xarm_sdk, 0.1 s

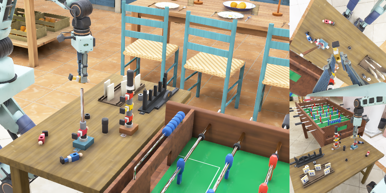R 485 -42 253, -1 1 -100, -74 67 1, 20. Base. Camera 1251 -1414 931, -30 85 -44, 93 36 4
arm.set_servo_cartesian([485.0, -41.9, 253.3, 179.4, -0.1, -132.2])
arm.set_gripper_position(121)
base.move(0.0, 0.0, 0.0)

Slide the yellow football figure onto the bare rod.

arm.set_servo_cartesian([497.2, -66.3, 269.3, 179.5, 3.4, -123.2])
arm.set_gripper_position(0)
base.move(0.1, -0.1, 0.0)
